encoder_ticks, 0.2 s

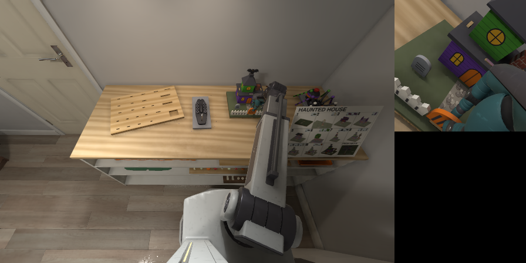R joints 22 87 98 14 -62 -29, 661 -191 84, -16 1 -99, 98 6 -16, 0, tips 20 37 123, 20 54 121, 5 29 74, -8 26 70, -18 29 63. Torso joints 613. Base. Head 0 57. Camera 24 170 800, 54 0 -84, 0 -100 0
2297,3034,98,2207,1338,1721,0,20,37,123,20,54,121,5,29,74,-8,26,70,-18,29,63,613,0,0,2048,2048,2700

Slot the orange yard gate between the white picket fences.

2297,3023,98,2209,1348,1718,0,22,47,120,20,45,118,5,29,74,-8,26,68,-16,29,65,613,0,0,2048,2048,2699
